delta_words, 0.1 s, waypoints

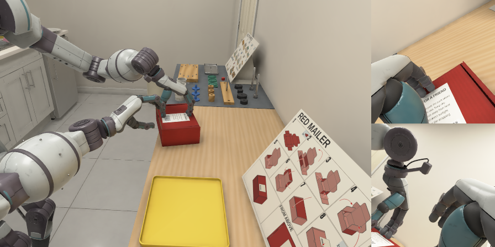R -101 431 861, 69 51 52, 40 -86 31, 50, tips 21 23 153, 30 93 155, 6 93 154. L -27 501 1035, 3 100 0, -98 3 -18, 88, tips 21 -3 154, 30 -113 155, 5 -111 154. Base. Camera 1460, 1 47 88, 100 -3 0

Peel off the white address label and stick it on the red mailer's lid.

R left 1 up 1 tipaway 0 open 1t500500500i500500500m500500500 L left 1 down 5 tipnear 1 tipleft 1 close 3t500500500i500500500m501503501 B500500500
